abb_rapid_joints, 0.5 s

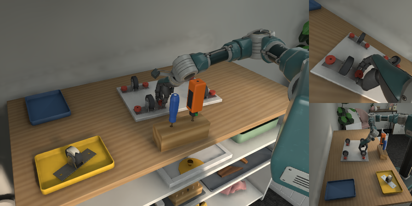R joints 85 57 -97 115 45 -81 102, 549 -211 40, 5 9 -99, 82 -58 -1, 20, tips 15 31 123, 24 66 125, 5 66 124, -10 40 61, -21 40 55. Torso joints 608. Base. Camera 129 501 557, 46 -71 -54, -83 -55 3
MoveAbsJ [84.7,56.6,-96.9,114.9,45.0,-80.7,102.3], vmax, fine, tool0;
g_MoveTo 20.4;
Set_thumb [15.0,30.7,123.4];
Set_index [23.6,66.1,124.9];
Set_middle [5.0,66.2,124.4];
Set_ring [-10.1,40.2,60.6];
Set_little [-21.2,40.0,54.6];
Set_torso [608.3];
Set_base [0.0,0.0,0.0];

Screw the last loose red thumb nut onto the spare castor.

MoveAbsJ [86.6,40.5,-98.2,100.2,59.9,-108.1,145.1], vmax, fine, tool0;
g_MoveTo 8.7;
Set_thumb [15.1,30.1,123.7];
Set_index [23.9,66.3,125.2];
Set_middle [4.9,66.6,124.9];
Set_ring [-9.9,40.0,60.5];
Set_little [-21.4,40.1,54.1];
Set_base [0.1,0.0,0.0];
